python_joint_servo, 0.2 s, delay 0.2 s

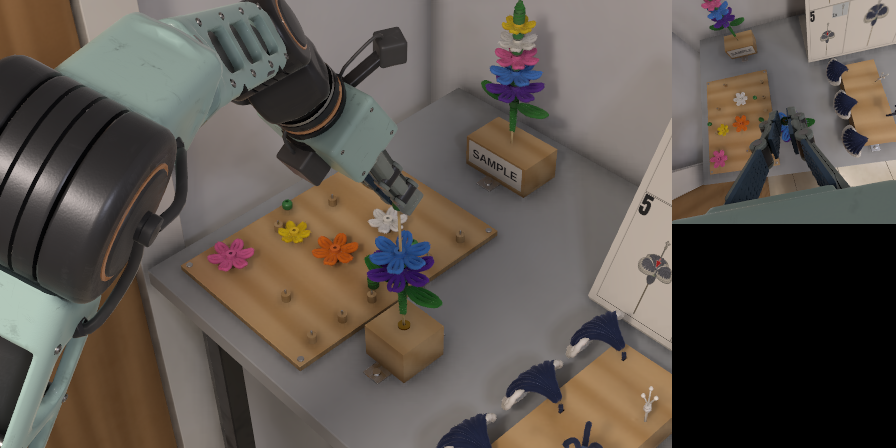R joints 60 24 68 110 125 -40 56, 592 -75 228, 51 -17 -85, -30 -95 1, 12. Torso joints 307. Base. Camera -152 -437 919, 65 38 -66, 46 -89 -6
arm.servo_j([1.040, 0.416, 1.191, 1.926, 2.178, -0.698, 0.975])
arm.gripper.move(0.012)
torso.move(0.307)
base.move(0.000, 0.000, 0.000)

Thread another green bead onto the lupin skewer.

arm.servo_j([0.940, 0.456, 1.062, 1.990, 2.035, -0.611, 1.117])
arm.gripper.move(0.000)
